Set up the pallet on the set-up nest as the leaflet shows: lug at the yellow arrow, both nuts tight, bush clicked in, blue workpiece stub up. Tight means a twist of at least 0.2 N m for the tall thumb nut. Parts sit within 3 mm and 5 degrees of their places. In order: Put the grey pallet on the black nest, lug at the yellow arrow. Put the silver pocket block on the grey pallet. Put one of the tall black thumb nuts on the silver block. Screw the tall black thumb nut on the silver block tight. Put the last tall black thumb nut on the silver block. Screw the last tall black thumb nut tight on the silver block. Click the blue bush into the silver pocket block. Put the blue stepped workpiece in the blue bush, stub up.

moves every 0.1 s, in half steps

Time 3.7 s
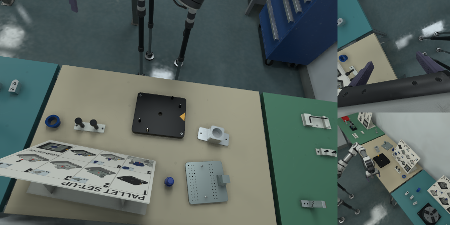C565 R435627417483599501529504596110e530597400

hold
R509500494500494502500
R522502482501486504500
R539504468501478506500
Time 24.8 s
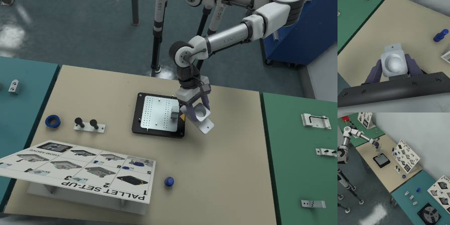C565 R546654319542578454426500432056e601592385

R440476519500538500500e509526495
R440480519500538500500e509528493
R440482519500538500500e502512496
R438486521500540500500
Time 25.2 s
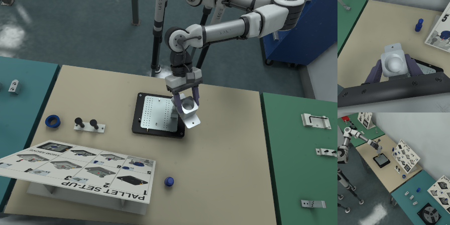C565 R532649323527578444409500458056e602595384

R438490521500540500500
R440498521500538500500
R440506521500538500500
R438522521500540502500
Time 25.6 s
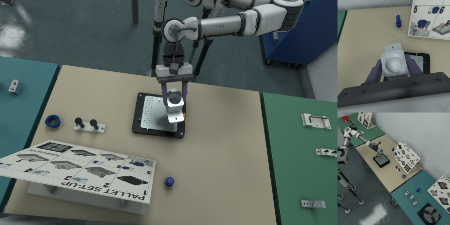C565 R521649327512578439402500481056e602596383

R440538521500538502500
R450566518500532500500
R464586516500524500500
R479582511500514500500
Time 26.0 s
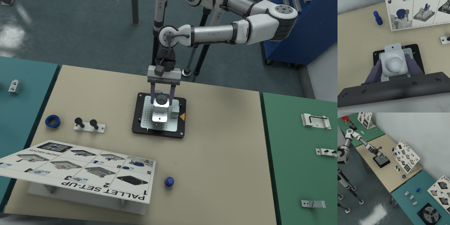C565 R510659331497578438400500505056e601604380

R493562505500506500500
R498532502
hold
hold
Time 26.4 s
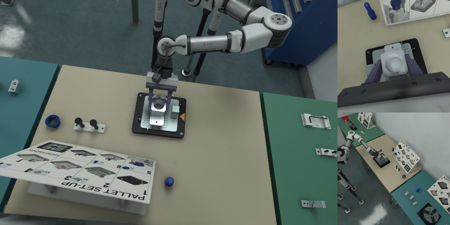C565 R508670332494578438400500510056e600609378

hold
hold
R500502502
R500508502
R500510502
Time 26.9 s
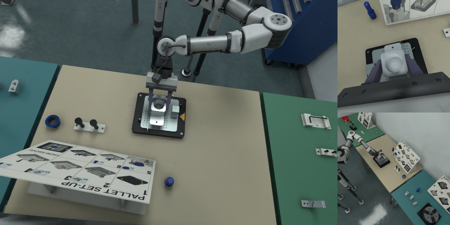C565 R508671332494578438400500510056e600609378

R500510502
R500518502
R500526502
R500522500
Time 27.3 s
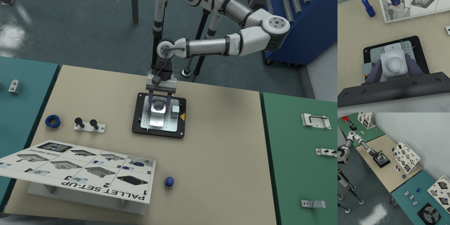C565 R508674332494578438400500510056e600612377

R500512500
R502504502
hold
hold
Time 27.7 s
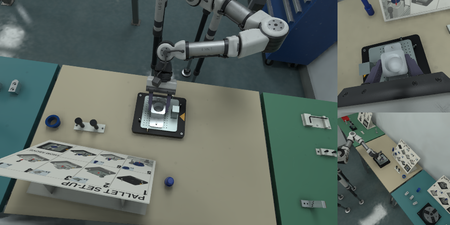C565 R509676332494578438400500510056e600613377

R500500500502500498500
hold
hold
R500502500500500500514
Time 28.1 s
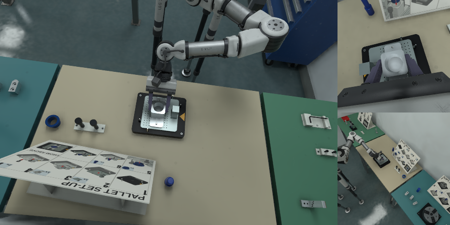C565 R508676332494578438400500510056e600613377

R500502500500500500512
hold
hold
hold
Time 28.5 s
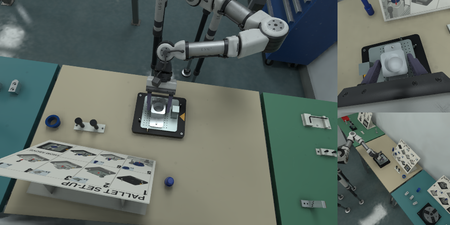C565 R508677332494578438400500510068e600613377

hold
hold
hold
R500474500e498474504
R498446498502498500500e499460506
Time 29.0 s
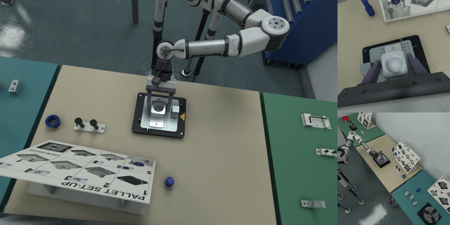C565 R508673332494578438400500510068e600611377

R483420494506492499500
R464416488512484501500
R444436484518476500500
R431468482522470499479
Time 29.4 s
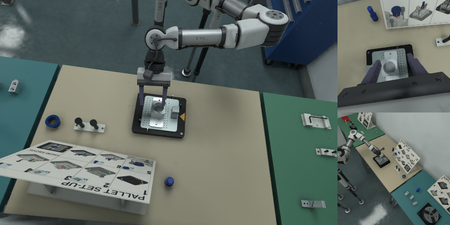C565 R502660330500582443400500500068e592603373

R425494483522468501500
R423506481523466503500
R425516483523466505500
R423522481523466505500
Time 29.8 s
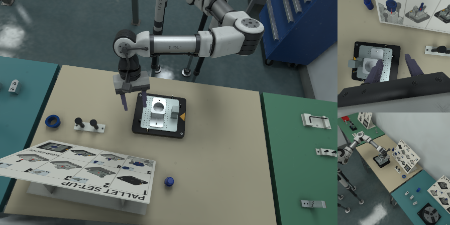C565 R485661326511592461404500474050e570604363

R425526481521466508500
R423524481521466510500
R423524483519468510500
R421524483520468512500
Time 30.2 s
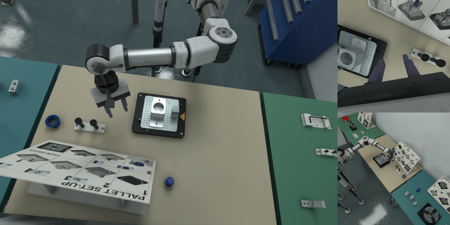C565 R472665323513596477411501454047e552610359

R421524481518466514500
R421524479518466514500
R419524479518468514500
R421522481516470516500
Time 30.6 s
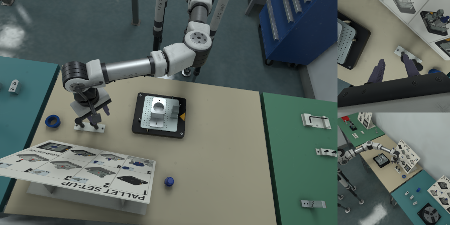C565 R453671318506600495426501433047e534616358

R436518485512474515500
R454512487507480511500
R475506493
R490502497500496502500
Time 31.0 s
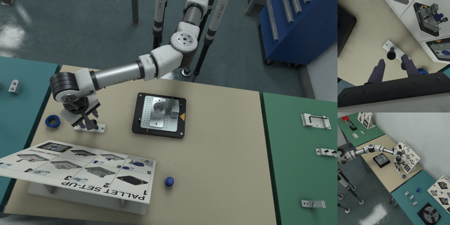C565 R445673317500600501434501425047e524620360

R500498498
hold
hold
hold
R506516501
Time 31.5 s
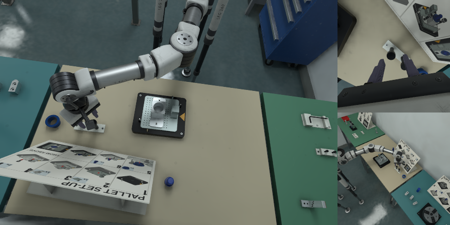C565 R445673316500600500434500424047e524620360

R511534505498500500500
R513542505
R506536503
R502522502
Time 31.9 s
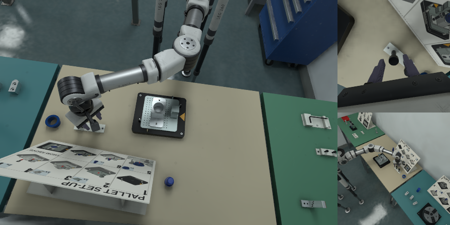C565 R447680317500600499434500424047e527623359

hold
hold
hold
R500500498500500500460
R500500498500500500460
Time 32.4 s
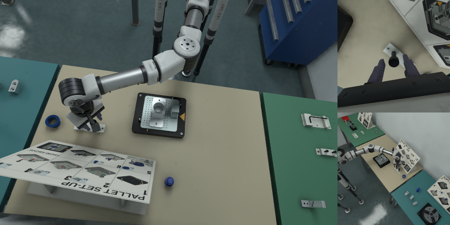C565 R447681317500600500434500424047e527623359

R500500500500500500460
hold
R500500500500500500463
hold
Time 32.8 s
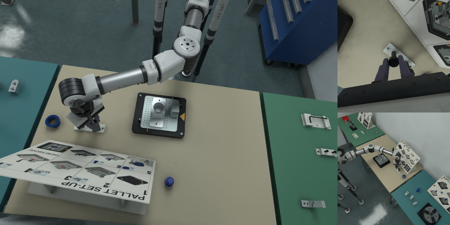C565 R447681317500600500434500424025e527623359

R500500500
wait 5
R502474500
R512450501500496500500
R541440503500482500500
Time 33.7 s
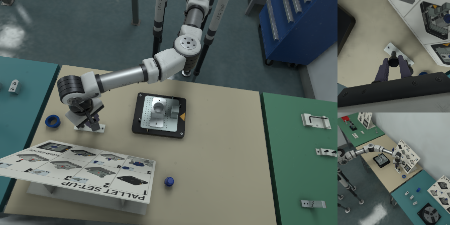C565 R447678317500600499435500424025e528621359

R573450505502468500500
R591464503502460500500
R595474505502460500500
R593480507502460500500
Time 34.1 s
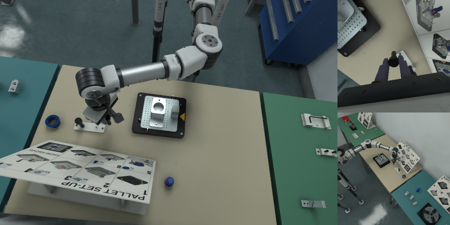C565 R464668318500600500456500410025e545617357

R593482507502458500500
R595486507502458500500e590498512
R595488507502460502500e590502516
R593490505500460502500e585502518
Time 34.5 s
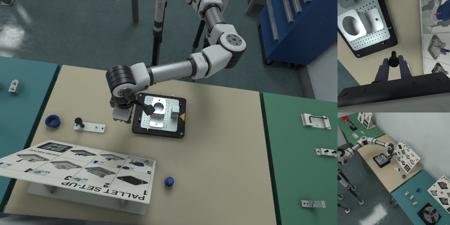C565 R483665319499600500483500401025e564616360

R593490505500460500500
R593494505502460500500
R589498506502462500500
R567510504502470500500
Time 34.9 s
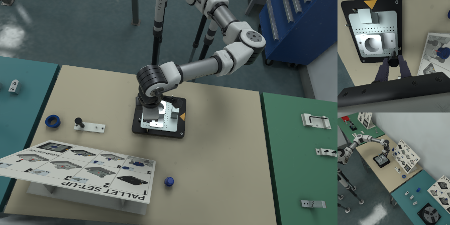C565 R502664320499600500511500401025e580616365

R543520503500480500500
R518518502
hold
R500500500
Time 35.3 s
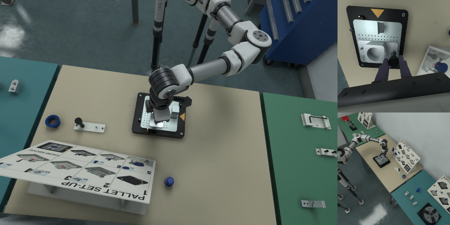C565 R507667321499600500520500402025e585617367

hold
hold
R502504498500500498500
R504508498
R504512498
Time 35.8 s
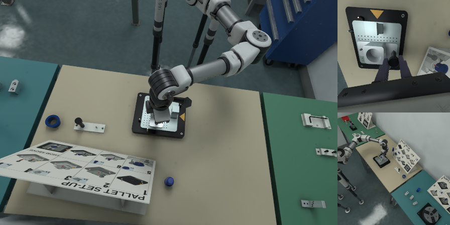C565 R508668320500600500520500402025e585617367

R502512500
R500512500
R500512502500508500500
R500510500500546500500
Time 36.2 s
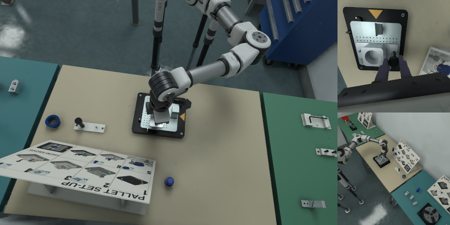C565 R508671320499600500515500401025e585618367

R500506500500588500500
R500500500500612500500
R502498498500618500500e498508498
R502498498500620500500
